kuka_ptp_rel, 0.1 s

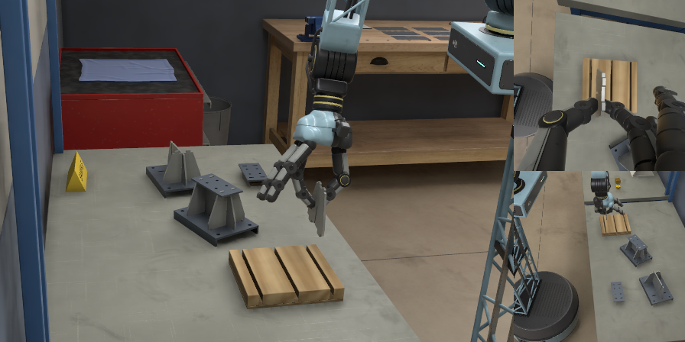R joints -38 50 -19 133 -65 -36 78, 495 257 161, 8 38 -92, 96 20 17, 0, tips 0 -12 175, 30 100 175, 0 8 177, -30 100 175. Torso joints 782. Camera 634 1541 722, -1 -93 -37, -100 -1 5

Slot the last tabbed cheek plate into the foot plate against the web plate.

PTP_REL {A1 1.92, A2 -0.75, A3 -0.50, A4 0.03, A5 -0.90, A6 0.19, A7 1.56}
